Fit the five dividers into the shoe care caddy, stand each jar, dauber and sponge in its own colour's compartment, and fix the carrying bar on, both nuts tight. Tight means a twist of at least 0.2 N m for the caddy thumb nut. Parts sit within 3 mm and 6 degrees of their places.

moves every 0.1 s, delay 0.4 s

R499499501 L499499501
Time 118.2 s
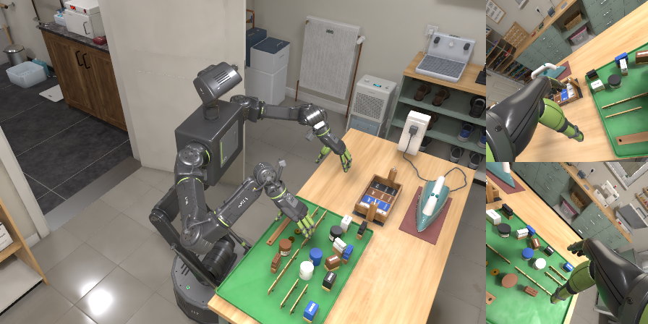C540 R544740463500600500591500458096t515488623i521606624m504606625r487607622l472604602e465735446 L589746547500600500409500542096t515512623i521394624m504394625r487393622l472396602e574736624

hold
Li501500500r500511501l500502501
Li502500500m501500500r500542494l502524507
Li502500500m502500500r502563467l506554496
Lr503550448l507560468
Ll505537455
Ll501510466
Ll500500486
Lt500499500i500501500m500501500r500499495l500499494
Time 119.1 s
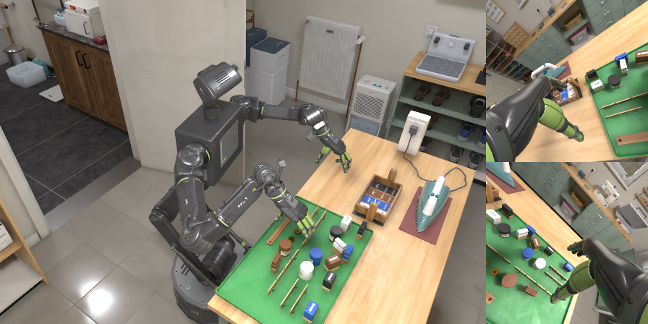C540 R543740463500600501591500458096t515488623i521606624m504606625r487607622l472604602e465735446 L589746547500600501409500542096t515512623i523395624m505394625r489451601l476439605e574736624

R499494494500501500500 L502505499500498500500t500488501i500515501m500512500e500501500
R497487481500503500500 L505515495500496500500e500499500
R495481470500505500500 L507526490500493500500t500486501i501513500m500512500e500502498
R495478463499506499500 L510535486499490500500t500488500i501511500m500512500
R494477461499506499500 L511540484499489500500t500487500i500512500m500512500
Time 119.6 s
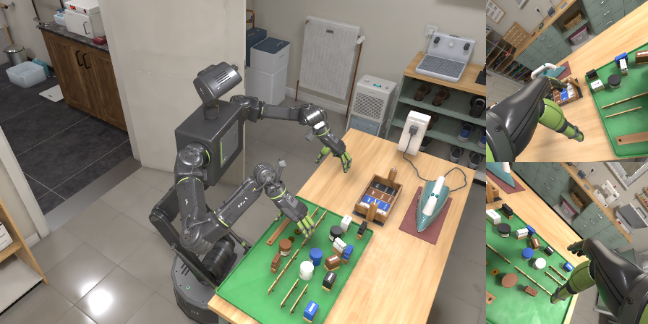C540 R543740462500600501591501458096t515488623i521606624m504606625r487607622l472604602e465735446 L589746547500600501409500541096t515511623i523396625m506395625r490460568l479461561e574736624

R494476461500506500500 L512540484500489500500t500488500i500512500m500512500
R495478464500506500500 L512540484500489500500t500489500i500512500m500512500
R496481470499506500500 L512540485500489499500t500490500i500512500m500512500
R497486480 L510535487500490499500t500491500i500512500m500512500
R498493493 L507527490499493500500t500490500i500505500m500512500
